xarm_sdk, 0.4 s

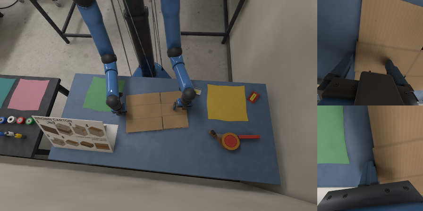R 539 -160 20, 0 0 -100, 0 100 0, 0. L 539 258 20, 0 -14 -99, 0 -99 14, 94. Base. Camera 894 133 1067, -35 -3 -94, 7 100 -6
right.set_servo_cartesian([538.8, -159.8, 20.2, -179.8, 0.1, 180.0])
right.set_gripper_position(0)
left.set_servo_cartesian([538.7, 257.8, 19.8, 172.1, 0.0, 0.2])
left.set_gripper_position(849)
base.move(0.0, 0.0, 0.0)

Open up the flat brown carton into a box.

right.set_servo_cartesian([539.1, -159.9, 14.9, -179.8, 0.1, 180.0])
right.set_gripper_position(4)
left.set_servo_cartesian([539.0, 256.0, 19.8, 172.0, 0.0, -0.3])
left.set_gripper_position(850)
base.move(0.0, 0.1, 0.0)
